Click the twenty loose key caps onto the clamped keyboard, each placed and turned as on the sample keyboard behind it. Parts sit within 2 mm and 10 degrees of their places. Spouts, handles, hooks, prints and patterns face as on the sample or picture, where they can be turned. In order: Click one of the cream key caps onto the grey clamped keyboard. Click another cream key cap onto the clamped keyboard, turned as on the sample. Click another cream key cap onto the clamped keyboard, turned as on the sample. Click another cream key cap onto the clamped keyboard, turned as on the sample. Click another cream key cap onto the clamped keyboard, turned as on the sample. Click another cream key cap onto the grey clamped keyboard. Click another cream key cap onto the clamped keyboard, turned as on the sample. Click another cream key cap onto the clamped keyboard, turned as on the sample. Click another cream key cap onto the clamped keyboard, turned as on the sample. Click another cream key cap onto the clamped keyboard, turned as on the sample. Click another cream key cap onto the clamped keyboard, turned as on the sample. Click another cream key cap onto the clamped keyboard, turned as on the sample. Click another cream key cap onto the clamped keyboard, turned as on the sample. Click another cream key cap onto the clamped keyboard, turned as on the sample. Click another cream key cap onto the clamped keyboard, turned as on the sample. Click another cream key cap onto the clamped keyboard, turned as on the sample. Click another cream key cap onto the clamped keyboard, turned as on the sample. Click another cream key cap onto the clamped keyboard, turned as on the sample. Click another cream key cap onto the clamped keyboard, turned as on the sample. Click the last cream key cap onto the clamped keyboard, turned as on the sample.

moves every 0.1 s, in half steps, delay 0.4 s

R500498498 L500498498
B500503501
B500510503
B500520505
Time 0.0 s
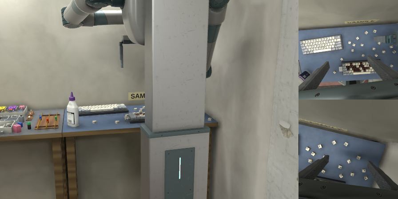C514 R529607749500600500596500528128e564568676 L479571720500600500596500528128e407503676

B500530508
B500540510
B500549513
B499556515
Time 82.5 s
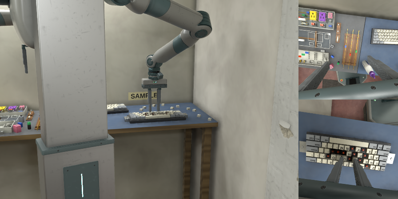C514 R506625694500600500402500482034e556511643 L363571676500600500589500545128e299503619

R440506618502544500500e402592552
R442510610502542498500
R452514586502534498500
R466518560502524498500
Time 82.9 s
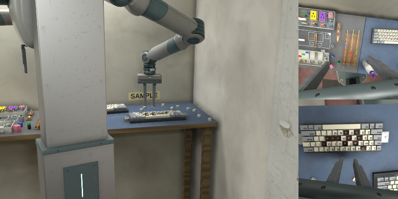C514 R499623708500600500400500500034e550519647 L363571675500600500589500545128e299503619

R484532530502514498500
R494546512
R498546502502502500500
R500536500
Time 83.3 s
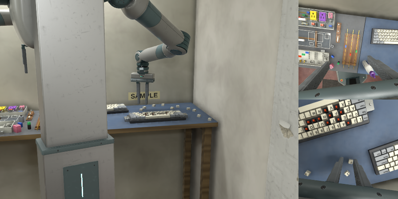C514 R490625726500600499403500523034e534533655 L363571676500600500589500545128e299503619

R500520496
hold
hold
hold
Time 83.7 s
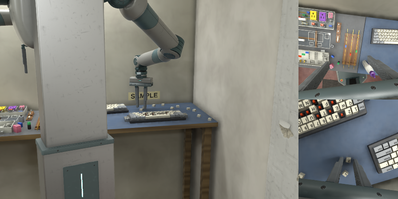C514 R489633729500600500404500527034e527538658 L363571676500600500589500545128e299503619

hold
R500498498500500500477
hold
hold
hold
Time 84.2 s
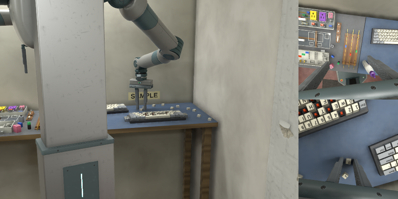C514 R489635729500600500404500527034e527539657 L363571676500600500589500545128e299503619

hold
R498496498500500500494
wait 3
R500476496
R500456494
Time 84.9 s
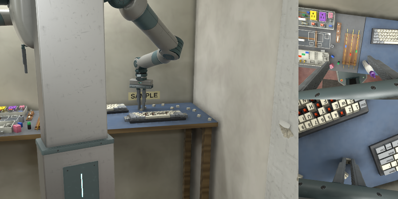C514 R489635729500600500404500527016e527539657 L363571676500600500589500545128e299503619

R500440480502494500500
R500440458500484500500
R500452416500468500500
R502466376498454500500
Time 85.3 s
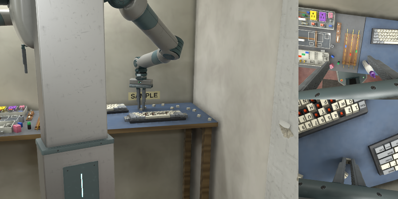C514 R489632729500600500404500527016e528537657 L363571676500600500589500545128e299503619

R500484348498444500500
R500496344498444500500
R498506370498454502500
R498510408498466502500
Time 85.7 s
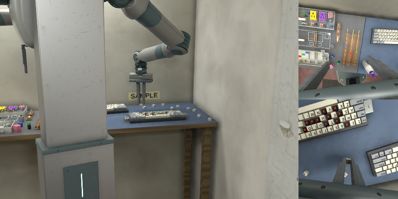C514 R489624721501600501401500516016e535533655 L363571676500600500589500545128e299503619

R498508448
hold
hold
hold
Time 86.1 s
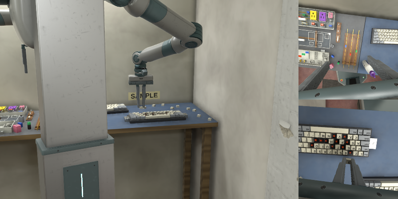C514 R489624697500600501401501485016e548524646 L363571675500600500589500545128e299503619

hold
R500506498
R502516498
R500522498500498500500
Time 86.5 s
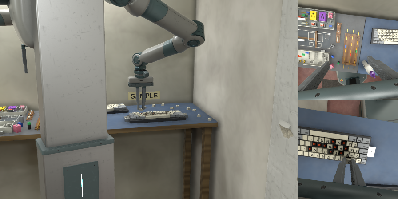C514 R489625693500600500402500480016e550522645 L363571676500600500589500545128e299503619

R500520498
R500514498
hold
R500502498
R498500498500500500510
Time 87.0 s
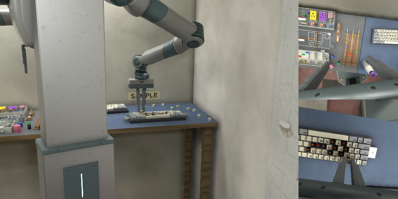C514 R489628693500600500402500480016e550523645 L363571676500600500589500545128e299503619

R498500498500500500505
hold
hold
hold
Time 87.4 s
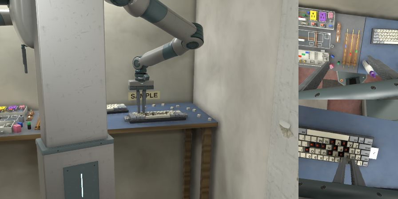C514 R489629693500600500402500479020e549524644 L363571676500600500589500545128e299503619

hold
R498492498
R496488496
R486486494
R474490492
R476502492
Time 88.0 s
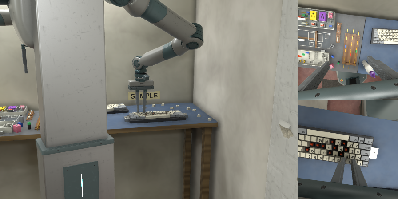C514 R489629693500600500402500479021e549525645 L363571676500600500589500545128e299503619

R484514494
R494518496
R500516498
R500514498
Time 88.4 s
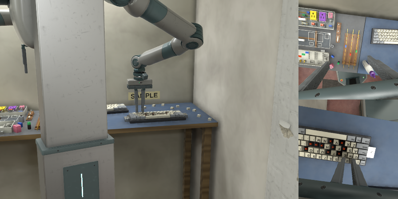C514 R487628693500600500402500479021e549525645 L363571676500600500589500545128e299503619

hold
hold
R500494498
R502476498500502500512
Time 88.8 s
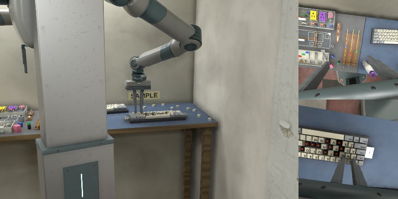C514 R486629692500600500402500479021e547527645 L363571675500600500589500545128e299503619

R510462508500506500500
R524456520502512500500
R550464544500524500500
R574474568500538500500
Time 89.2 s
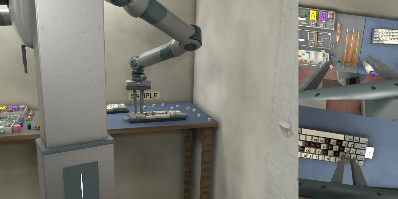C514 R486629692500600500402500479032e547526645 L363572676500600500589500545128e300503619

R592484588500548500500
R600490596500550500500
R604494600502552498500
R604496598502552498500
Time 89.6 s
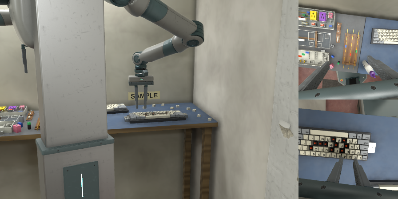C514 R493623699500600500400500491033e550520646 L363571675500600500589500545128e299503619

R602498598502552498500
R604502596502552500500
R600510596502550500500
R596516590502548498500
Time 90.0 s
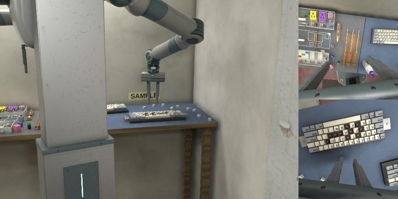C514 R508622714500600500402500518033e550519647 L363571676500600500589500545128e299503619

R576522570500538498500
R552524548502526498500
R526536524502514498500
R510546508
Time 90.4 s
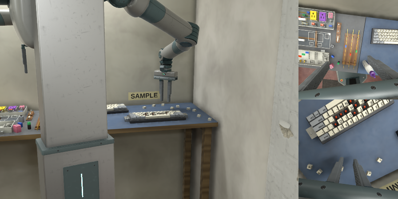C514 R528623733499600500413499550033e541525654 L363571676500600500589500545128e299503619

R502546500
R500536498
R498520498
hold
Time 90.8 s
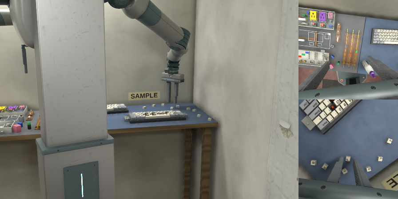C514 R535630739499600500420499560033e532529660 L363571676500600500589500545128e299503619

hold
hold
hold
R494486490500500500496
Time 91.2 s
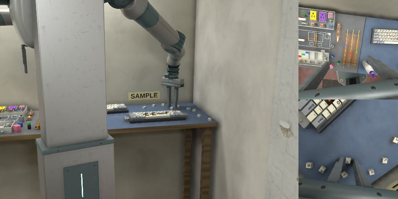C514 R535635739500600500420500560033e529532661 L363571676500600500589500545128e299503619

R490474482
R480448470
R470426456
R462412446
R460410442
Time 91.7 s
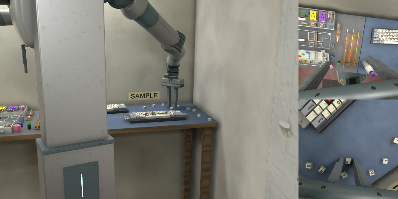C514 R534634739500600500420500560029e529532660 L363571676500600500589500545128e299503619

R468426452
R476446468
R486470482
hold
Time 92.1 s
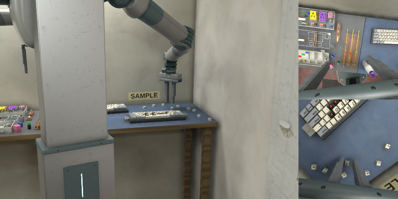C514 R529623732500600501420500560029e544523652 L363571676500600500589500545128e299503619

hold
hold
hold
hold
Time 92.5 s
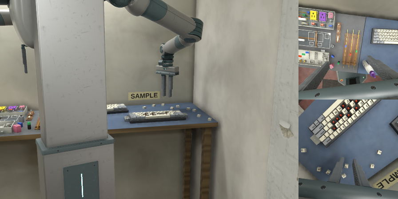C514 R526614727500600501420500560029e549517650 L363571676500600500589500545128e299503619

R506506506500500500504
R516520518
R532542542
R544560558500498498500
